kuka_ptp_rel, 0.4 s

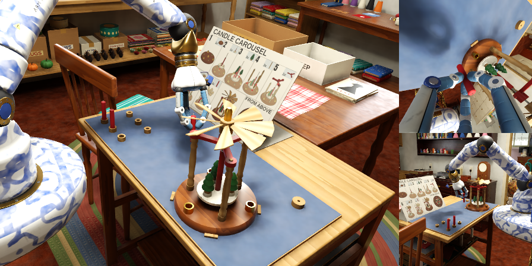R joints -47 46 -42 92 1 62 111, 518 31 140, -9 -49 -86, -16 -85 50, 9, tips 0 -12 146, 12 5 146, -11 6 146. Torso joints 520. Base. Camera 82 -640 606, 48 70 -52, 85 -52 9

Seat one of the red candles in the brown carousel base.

PTP_REL {A1 10.48, A2 6.30, A3 -0.16, A4 -4.94, A5 4.45, A6 1.00, A7 0.72}
GRIP(0.0)
SET_middle({middle_x 1.2, middle_y 0.1, middle_z -0.8})
